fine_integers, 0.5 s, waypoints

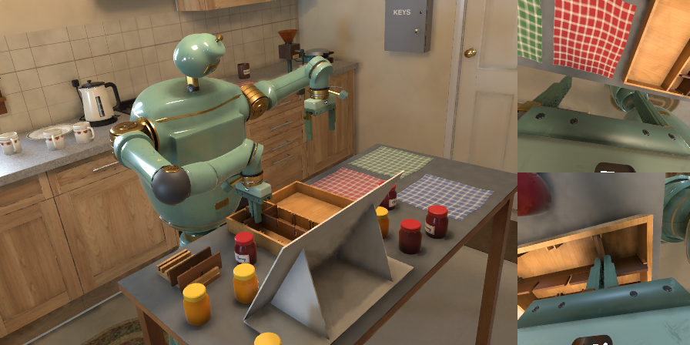R 355 -19 51, 0 0 -100, -100 1 0, 4. L 327 337 216, 0 0 -100, 0 -100 0, 110. Base. Camera 1242 -782 716, -68 61 -40, 69 72 -9
35545,-1891,5149,-22047,22325,-6,387,32678,33658,21618,31415,-2,-13,11000,0,0,0

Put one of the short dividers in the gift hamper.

35562,-1868,5139,-22039,22330,-17,2787,32690,33652,21615,31420,-1,-27,11000,9,14,0
